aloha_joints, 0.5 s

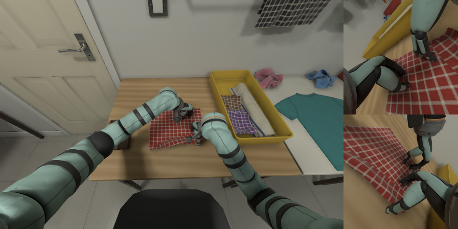R joints 21 14 -25 123 54 -130 75, 405 -112 24, -17 -3 -98, 97 14 -18, 69, tips 12 -2 105, 18 80 106, 4 80 105. L joints 56 12 -44 77 66 -74 15, 522 -76 15, 0 0 -100, -50 87 0, 23, tips 13 -22 104, 18 -57 105, 4 -57 105. Torso joints 235. Base. Head 0 46. Camera 143 -1 550, 59 0 -81, 0 -100 0
[0.969, 0.211, -0.769, 1.336, 1.155, -1.298, 0.261, 0.28, 0.013, -0.022, 0.104, 0.018, -0.057, 0.105, 0.004, -0.057, 0.105, 0.371, 0.247, -0.443, 2.149, 0.946, -2.270, 1.315, 0.86, 0.012, -0.002, 0.105, 0.018, 0.080, 0.106, 0.004, 0.080, 0.105, 0.235, 0.000, 0.000, 0.000, -0.001, 0.799]

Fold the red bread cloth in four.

[0.968, 0.211, -0.769, 1.338, 1.151, -1.297, 0.264, 0.28, 0.013, -0.021, 0.104, 0.018, -0.056, 0.105, 0.003, -0.057, 0.105, 0.375, 0.244, -0.442, 2.146, 0.947, -2.271, 1.315, 0.86, 0.012, -0.002, 0.105, 0.018, 0.081, 0.106, 0.004, 0.080, 0.105, 0.235, 0.000, 0.000, 0.000, -0.001, 0.799]
